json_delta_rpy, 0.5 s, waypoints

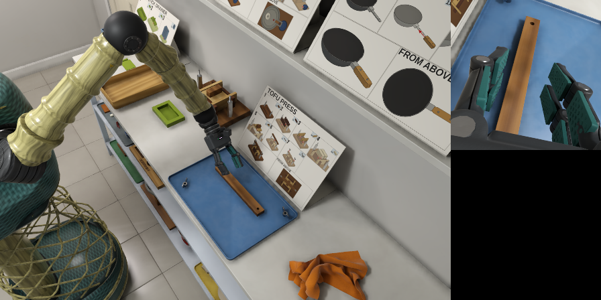R 678 -514 98, -7 -76 -64, -100 9 0, 52. Base. Camera 69 -1203 1187, 44 52 -73, 76 -65 -1

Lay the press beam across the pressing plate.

{"arm": {"position": {"x": -1.9, "y": -49.0, "z": -58.1}, "rotation": {"roll": 0.3, "pitch": 0.4, "yaw": 0.0}}}
